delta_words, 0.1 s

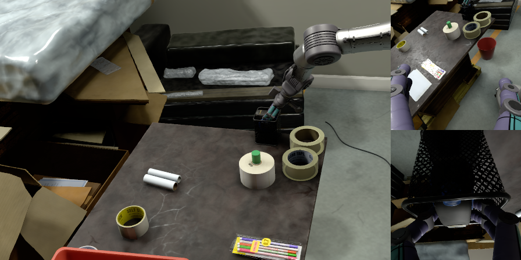R 117 832 1233, -55 81 20, -35 0 -94, 28, tips 0 -21 95, 8 18 97, -8 18 97. L 337 630 637, -45 48 75, 88 36 30, 83, tips 0 50 96, 8 -49 97, -8 -49 97. Camera 925, -8 57 82, 99 14 0

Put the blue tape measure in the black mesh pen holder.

R up 3t500500500i500500500m500500500 L right 0
